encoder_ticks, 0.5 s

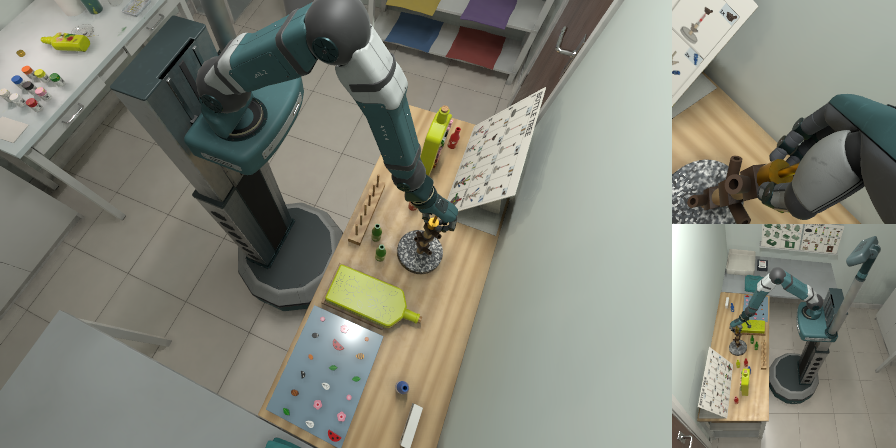R joints -2 47 113 -13 -1, 587 31 255, -7 -1 -100, 100 5 -7, 20, tips 15 28 124, 21 63 125, 3 63 125. Torso joints 858. Base. Camera 550 -421 1163, -21 35 -91, 91 41 -6
2027,2588,3333,1897,2037,20,15,28,124,21,63,125,3,63,125,858,0,0,2048

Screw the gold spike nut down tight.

2058,2638,3452,1555,2635,5,16,40,121,21,57,123,4,59,123,858,0,0,2048
